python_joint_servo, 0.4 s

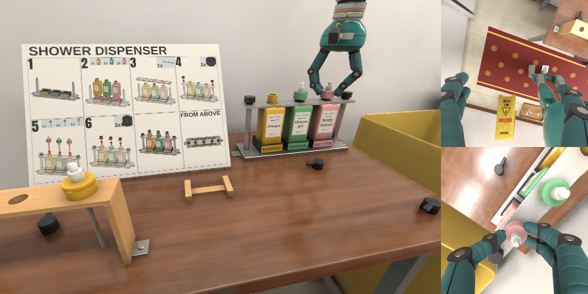R joints 81 76 -75 58 -81 85 155, 527 -521 164, 1 0 -100, 90 43 1, 23, tips 0 -20 145, 12 21 146, -12 20 147. L joints 65 93 -21 111 -69 115 -47, 343 380 352, 0 0 -100, 0 -100 0, 126, tips 0 75 145, 12 -74 147, -12 -74 147. Torso joints 481. Base. Head -27 27. Camera 190 -41 265, 79 -40 -45, -45 -89 0
right.servo_j([1.414, 1.322, -1.300, 1.021, -1.412, 1.486, 2.702])
right.gripper.move(0.023)
right.move_thumb(0.000, -0.020, 0.145)
right.move_index(0.012, 0.021, 0.146)
right.move_middle(-0.012, 0.020, 0.147)
left.servo_j([1.128, 1.621, -0.372, 1.938, -1.200, 2.015, -0.822])
left.gripper.move(0.126)
left.move_thumb(0.000, 0.075, 0.145)
left.move_index(0.012, -0.074, 0.147)
left.move_middle(-0.012, -0.074, 0.147)
torso.move(0.481)
base.move(0.000, 0.000, 0.000)
head.move(-0.471, 0.472)

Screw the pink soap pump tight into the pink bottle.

right.servo_j([1.414, 1.323, -1.298, 1.021, -1.413, 1.488, 2.657])
right.gripper.move(0.010)
right.move_thumb(0.000, -0.021, 0.145)
right.move_index(0.012, 0.022, 0.146)
right.move_middle(-0.012, 0.021, 0.147)
